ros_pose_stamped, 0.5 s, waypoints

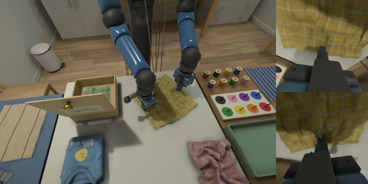R 504 -68 13, 0 0 -100, 91 42 0, 2. L 411 144 18, 0 0 -100, -91 -42 0, 0. Base. Camera 824 -124 609, -58 4 -81, 12 99 -4
right_pose: {position: {x: 0.5039, y: -0.0676, z: 0.0133}, orientation: {x: 0.538, y: 0.843, z: 0.000, w: 0.000}}
right_gripper: {position: 0.0018}
left_pose: {position: {x: 0.4106, y: 0.1436, z: 0.0184}, orientation: {x: -0.843, y: 0.538, z: -0.002, w: 0.001}}
left_gripper: {position: 0.0000}
base: {forward: 0.0000, left: 0.0000, turn_left: 0.000}

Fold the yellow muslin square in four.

right_pose: {position: {x: 0.5039, y: -0.0676, z: 0.0120}, orientation: {x: 0.539, y: 0.843, z: 0.001, w: 0.000}}
right_gripper: {position: 0.0000}
left_pose: {position: {x: 0.4105, y: 0.1419, z: 0.0190}, orientation: {x: -0.843, y: 0.539, z: -0.001, w: 0.000}}
left_gripper: {position: 0.0462}
base: {forward: 0.0000, left: -0.0002, turn_left: 0.000}
